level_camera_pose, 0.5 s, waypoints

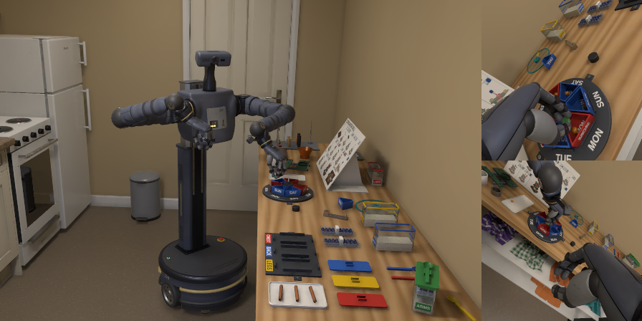R -143 511 1846, 6 100 2, 100 -6 2, 15, tips 15 32 124, 23 62 126, 7 62 125, -10 40 66, -22 39 59. L 176 659 1932, 3 100 -1, -86 3 51, 5, tips 15 -36 124, 24 -54 126, 6 -57 125, -10 -42 57, -22 -41 52. Base. Camera 744, 1 29 96, 100 -3 0
R464628711506600502600494502015t500500500i500500500m500500500r500500500l500500500 L544665733503600499414503551005t500500500i500500500m500500500r500500500l500500500 B500500500

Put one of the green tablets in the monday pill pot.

R464628712506600502600494502016 L543671730503600498416504554000t501493498i499504499m500503499l501501501
